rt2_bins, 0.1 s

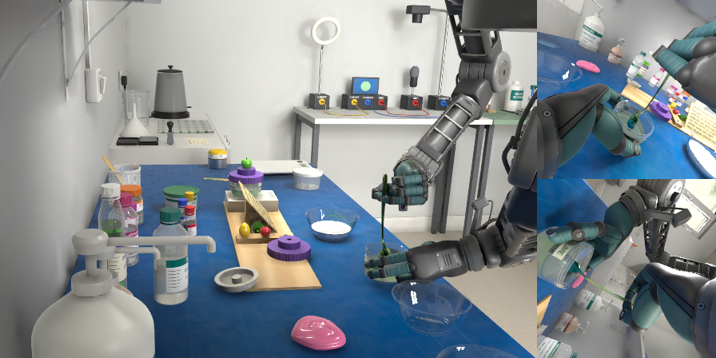R 237 -31 154, 92 38 -4, -38 92 7, 0, tips 18 39 105, 20 50 106, 7 45 63, -10 43 56. L 209 -31 25, 49 -74 -46, -84 -54 -2, 71, tips 15 -6 124, 24 -91 125, 6 -92 125, -10 -43 56. Base. Camera 584 889 433, -15 -96 -25, -99 14 3

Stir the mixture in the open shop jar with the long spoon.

0 128 128 128 128 128 128 255 128 128 128 128 128 128 128 128 128 128 128 128 128 128 128 128 128 128 107 128 127 127 128 128 128 128 128 128 128 128 128 128 128 128
